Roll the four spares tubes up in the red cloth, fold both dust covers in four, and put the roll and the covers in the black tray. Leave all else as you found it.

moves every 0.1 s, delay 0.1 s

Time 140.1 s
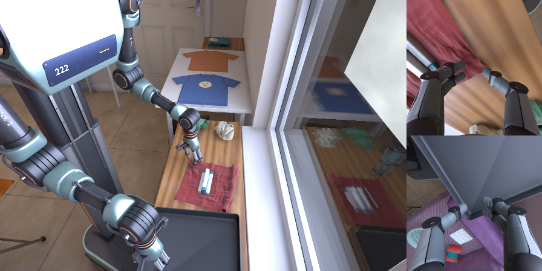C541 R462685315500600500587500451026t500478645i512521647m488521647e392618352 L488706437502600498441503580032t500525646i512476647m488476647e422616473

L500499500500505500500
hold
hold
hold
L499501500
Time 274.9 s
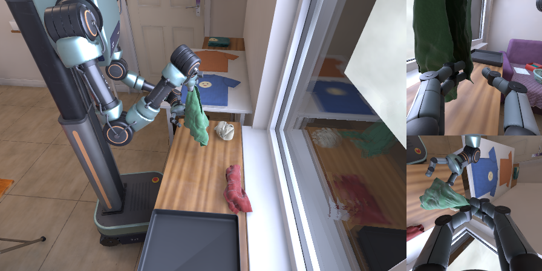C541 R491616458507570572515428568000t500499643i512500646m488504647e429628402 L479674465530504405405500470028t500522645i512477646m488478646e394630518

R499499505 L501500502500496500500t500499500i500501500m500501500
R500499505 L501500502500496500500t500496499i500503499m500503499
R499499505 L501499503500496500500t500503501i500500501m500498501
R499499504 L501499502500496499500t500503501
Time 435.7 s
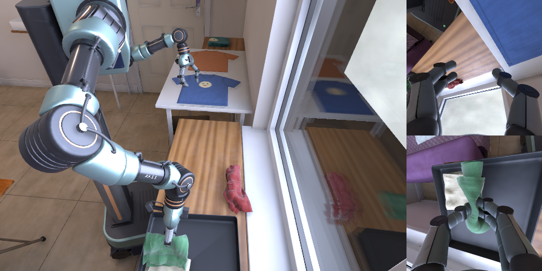C541 R473685333484595475505526596001t500489646i512506648m488508648e440568321 L486654528522592467573507568065t500542645i512460646m488460646e397624545

R500505514508500497500
R499505513507500497500
R499506512507500497500
R499506512507500497500
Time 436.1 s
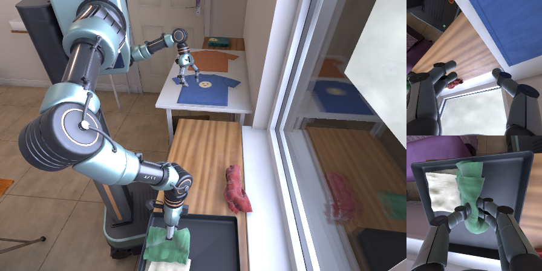C541 R473688340489598487506514599001t500489646i512507648m488508648e439568321 L486654528522592467573507568065t500542645i512460646m488460646e397624545

R500507511507500497500
R500509510507500496500
R500510510507501496500
R499510509506501497500
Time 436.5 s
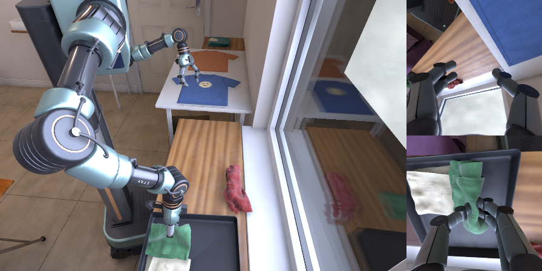C541 R474692344493600496506504600001t500489646i512507648m488508648e433573322 L486654528522592467573507568065t500542645i512460646m488460646e397624545

R499511507505500497500
R499512507505500497500
R499512507505500498500
R499512506505500498500
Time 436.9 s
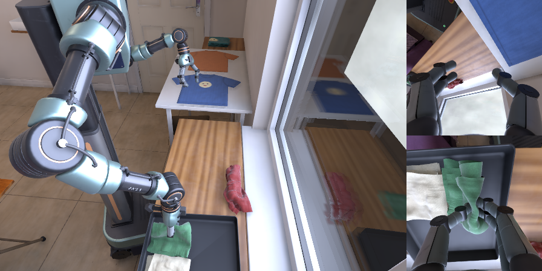C541 R474698348498600505507495600001t500489646i512507648m488508648e425581326 L486654528522592467573507568065t500542645i512460646m488460646e397624545

R499510504
R499507503502500499500
R500503502
hold
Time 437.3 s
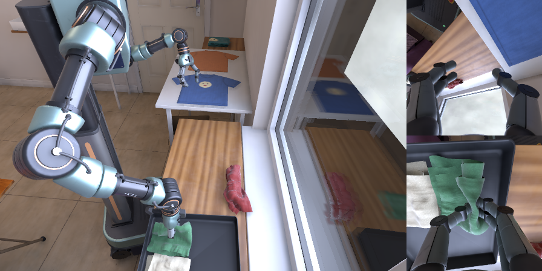C541 R474701349499600509507491599001t500489646i512507648m488508648e422586328 L486654528522592467573507568065t500542645i512460646m488460646e397624545

hold
R499501500t500525487m500481490
R499503500t500515492i500488493m500490494
R499503500t500495498i500509498m500509498
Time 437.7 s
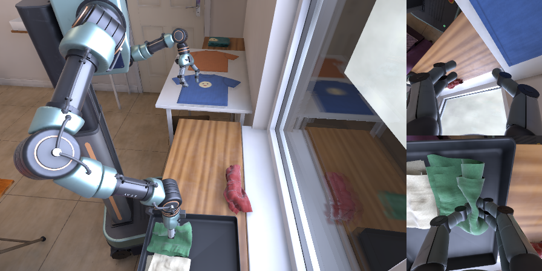C541 R474702349499600509507491599001t500489646i512507648m488508648e421587329 L486654528522592467573507568065t500542645i512460646m488460646e397624545

R500502500t500480500i500521498m500521499
R500500500t500477501i500524499m500523500
R499498500t500482501
R499497500t500493500i500509500m500507500
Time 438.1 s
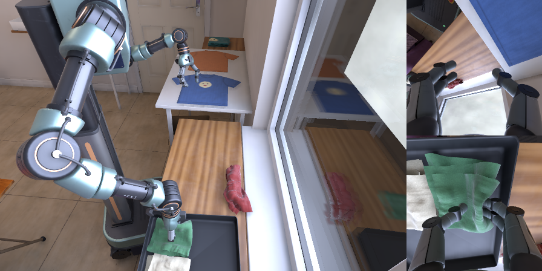C541 R474703349499600509507491599038t500471646i512526647m488527647e421587329 L486654528522592467573507568065t500542645i512460646m488460646e397624545

R499496501
R499495501
R499494501500500501500
R500493500
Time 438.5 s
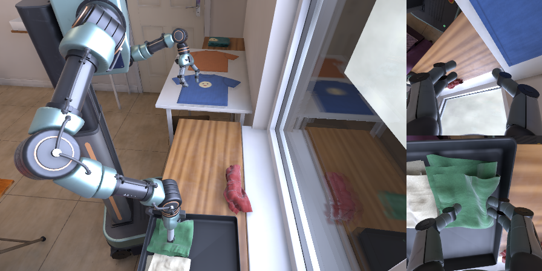C541 R474701349499600509507491599046t500468646i512531647m488531647e422585328 L486654528522592467573507568065t500542645i512460646m488460646e397624545

R500492500499500501500
R499492500499500502500
R499491501499500502500
R500490501499500502500
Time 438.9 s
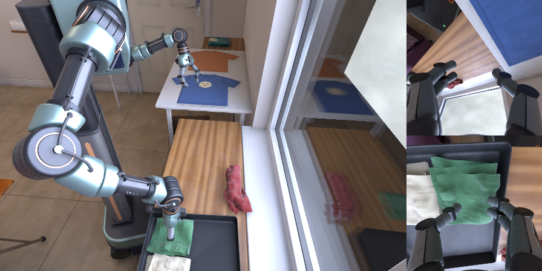C541 R474698349497600508507493599046t500468646i512531647m488531647e425581326 L486654528522592467573507568065t500542645i512460646m488460646e397624545

R500489501499500502500
R501488501499500503500
R502487502499500503500
R503486502499499503500
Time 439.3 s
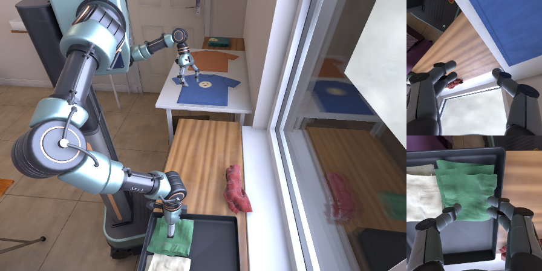C541 R475694349493600506507494600046t500468646i512531647m488531647e431576323 L486654528522592467573507568065t500542645i512460646m488460646e397624545

R503486502499499503500
R504487503499500502500
R504490503499500502500
R502494502
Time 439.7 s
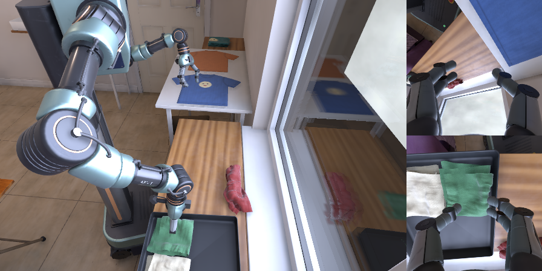C541 R476688350489599505507496600046t500468646i512531647m488531647e438570322 L486654528522592467573507568065t500542645i512460646m488460646e397624545

hold
hold
hold
hold
R503498503500504500500t500496500i500504500m500504500
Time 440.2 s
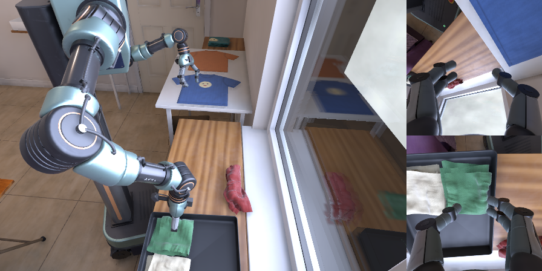C541 R477688350488599504506496600046t500468646i512531647m488531647e439570322 L486654528522592467573507568065t500542645i512460646m488460646e397624545

R508496506500508500500t500488500i500512500m500513500
R513494510499513499500t500485500i500515500m500516500
R517493513499516499500m500512500
R518493515499517499500
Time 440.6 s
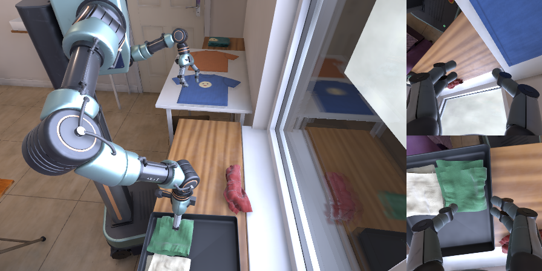C541 R481686353489599505521497598070t500456646i512543647m488543647e437574323 L486654528522592467573507568065t500542645i512460646m488460646e397624545

R519493516499518500500
R520494517499518500500
R519495518499518499500
R519496518498518499500
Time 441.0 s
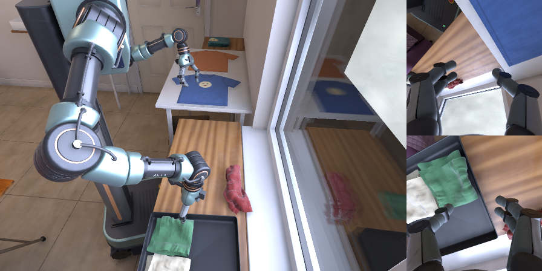C541 R490684360491599507546498589077t500452646i512546647m488546647e434586327 L486654528522592467573507568065t500542645i512460646m488460646e397624545

R520497518498518499500
R520498519499518499500
R520499520499518499500
R520499521499517500500
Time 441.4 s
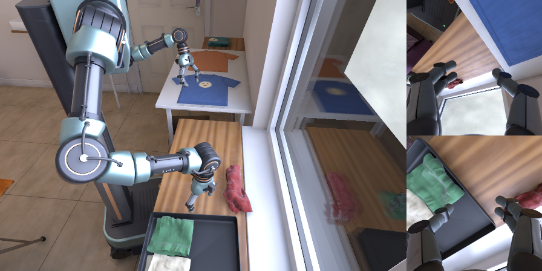C541 R500683368494600507569499573077t500452646i512546647m488546647e434601337 L486654528522592467573507568065t500542645i512460646m488460646e397624545

R520499522499518500500
R520500523499518499500
R520500524498518499500
R521500524498518499500
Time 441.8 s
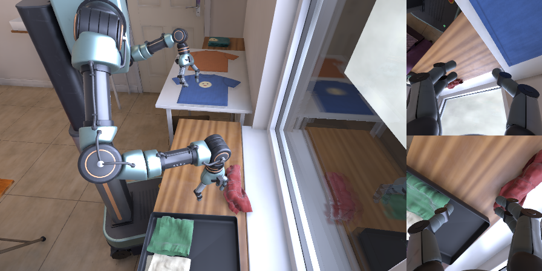C541 R509683377496600507586500552077t500452646i512546647m488546647e438614351 L486654528522592467573507568065t500542645i512460646m488460646e397624545

R521500525499518499500
R520500525499517499500
R521500526499517499500
R521501525499517499500
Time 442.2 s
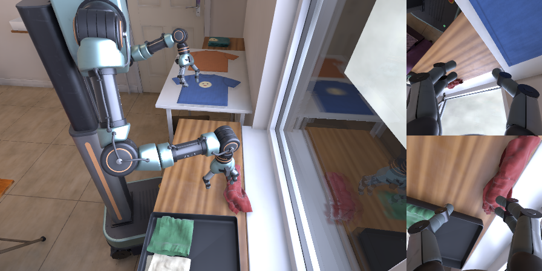C541 R519684388498600505596500527077t500452646i512546647m488546647e444623366 L486654528522592467573507568065t500542645i512460646m488460646e397624545

R521502525499516500500
R521505525499515500500
R521508525499515499500
R516507520499512499500
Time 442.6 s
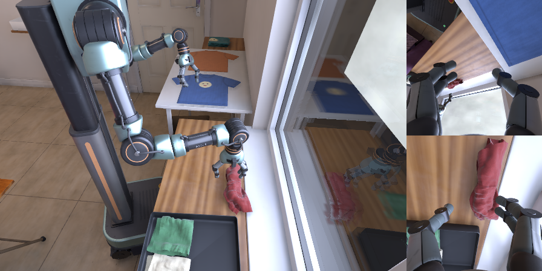C541 R530686400499600504600501500077t500452646i512546647m488546647e453627382 L486654528522592467573507568065t500542645i512460646m488460646e397624545

R511505514499508499500
R506502508500505499500
R501500502
R498499500500500500500
